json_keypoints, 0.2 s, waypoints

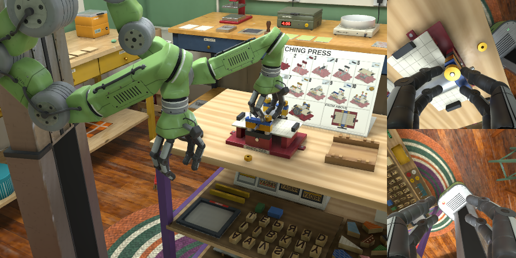R 342 -192 196, 0 0 -100, -65 -76 0, 48, tips 18 -32 146, 18 32 147, -18 32 146, -18 -32 147. L 511 286 134, -8 9 -99, -77 -64 0, 28, tips 18 22 147, 18 -22 147, -18 -23 146, -18 22 147. Base. Camera 594 -1029 715, -22 87 -43, 97 23 -4
{"right": {"points": [341.8, -191.6, 316.3, 363.9, -166.2, 196.3, 319.8, -217.4, 196.4], "thumb": [18.3, -31.7, 146.4], "index": [18.4, 31.9, 146.6], "middle": [-18.4, 31.9, 146.5], "ring": [-18.4, -32.0, 146.7]}, "left": {"points": [519.6, 274.9, 253.4, 492.0, 270.7, 134.3, 529.1, 301.4, 134.3], "thumb": [18.1, 21.8, 146.8], "index": [18.4, -22.4, 146.9], "middle": [-18.4, -22.8, 146.4], "ring": [-18.4, 22.5, 146.7]}, "base": [0.0, 0.0, 0.000]}

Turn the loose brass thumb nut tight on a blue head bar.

{"right": {"points": [341.6, -191.5, 316.4, 364.0, -165.9, 196.4, 319.6, -217.5, 196.4], "thumb": [18.3, -32.2, 146.3], "index": [18.4, 32.0, 146.5], "middle": [-18.4, 31.9, 146.4], "ring": [-18.4, -31.9, 146.6]}, "left": {"points": [521.0, 275.1, 254.1, 502.0, 281.2, 135.0, 524.0, 294.0, 134.9], "thumb": [18.1, 13.8, 146.8], "index": [18.4, -11.4, 146.9], "middle": [-18.4, -11.8, 146.4], "ring": [-18.4, 11.5, 146.7]}}
